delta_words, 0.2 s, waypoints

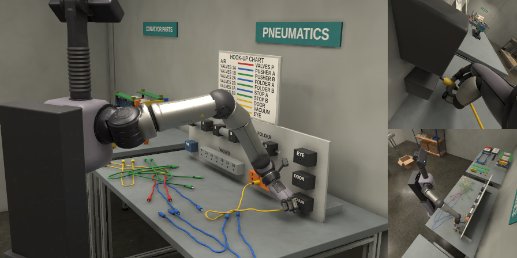R 333 607 1399, 36 93 13, 32 1 -95, 3, tips 15 27 90, 15 48 92, 6 38 52, -8 36 47. Base. Camera 1488, 0 23 97, 100 -1 0

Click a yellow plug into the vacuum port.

R right 1 away 1 tipaway 0 close 3t503523486i506478482m500500500r500501499 B500500500
